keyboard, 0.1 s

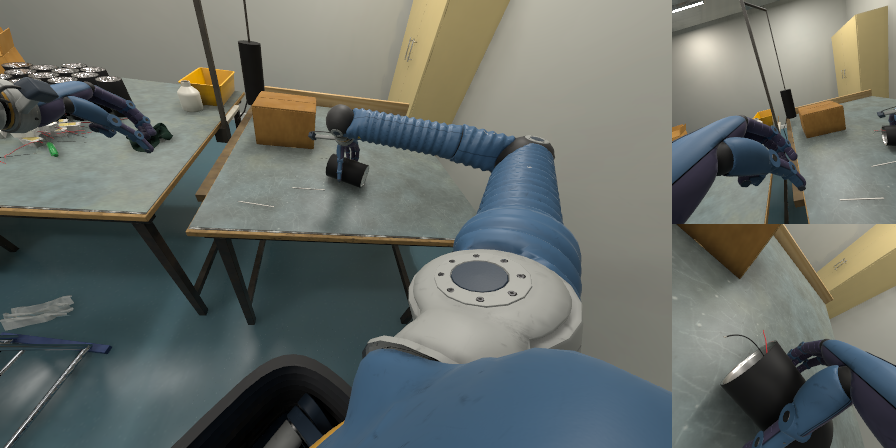R 91 459 764, 13 99 -5, 34 0 94, 116, tips 15 -24 139, 23 108 142, 6 108 142, -10 109 137. L -360 244 442, 44 77 46, 30 36 -89, 22, tips 15 -23 144, 24 -60 142, 6 -60 142, -9 -32 71. Camera 505, 9 70 71, 99 -12 0

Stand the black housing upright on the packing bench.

R> x3 thumb 0 6 2 index 0 -2 0 middle 0 -2 0 ring 0 -2 0
